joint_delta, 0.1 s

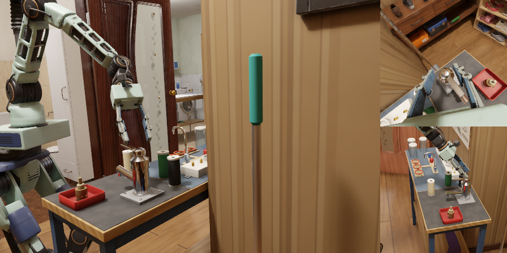R joints 24 32 24 107 -79 39 -73, 621 -182 193, 42 -50 -75, -76 -65 0, 57. Torso joints 364. Camera 1028 -974 365, -28 94 -17, 96 28 -5

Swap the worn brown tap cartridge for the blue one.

R513452528504565523440508
